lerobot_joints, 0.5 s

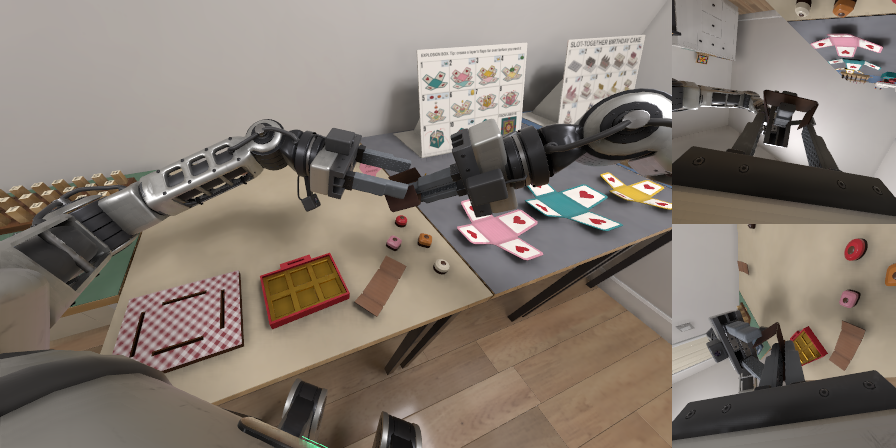R joints 95 47 -92 111 -55 43 -131, 411 -5 965, 0 82 -58, 2 -58 -82, 6. L joints 51 48 -51 112 -48 42 -61, 411 18 991, 1 -100 -9, 100 1 2, 52. Torso joints 307. Base. Head 17 46. Camera 117 24 1181, 66 21 -72, 30 -95 0
{"right_j1.pos": 95.3, "right_j2.pos": 46.7, "right_j3.pos": -91.8, "right_j4.pos": 111.0, "right_j5.pos": -54.6, "right_j6.pos": 43.0, "right_j7.pos": -130.6, "right_grip.pos": 5, "left_j1.pos": 51.3, "left_j2.pos": 48.0, "left_j3.pos": -51.1, "left_j4.pos": 111.7, "left_j5.pos": -47.5, "left_j6.pos": 42.4, "left_j7.pos": -60.6, "left_grip.pos": 48, "t1.pos": 307.2, "forward.pos": 0.0, "left.pos": 0.0, "turn_left.pos": 0.0, "pan.pos": 17.4, "tilt.pos": 46.0}

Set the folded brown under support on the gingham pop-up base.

{"right_j1.pos": 96.5, "right_j2.pos": 45.5, "right_j3.pos": -91.4, "right_j4.pos": 110.6, "right_j5.pos": -54.5, "right_j6.pos": 43.3, "right_j7.pos": -128.9, "right_grip.pos": 30, "left_j1.pos": 51.4, "left_j2.pos": 47.9, "left_j3.pos": -51.2, "left_j4.pos": 111.6, "left_j5.pos": -47.6, "left_j6.pos": 42.3, "left_j7.pos": -60.6, "left_grip.pos": 48, "t1.pos": 307.2, "forward.pos": 0.0, "left.pos": 0.0, "turn_left.pos": 0.0, "pan.pos": 17.4, "tilt.pos": 46.0}
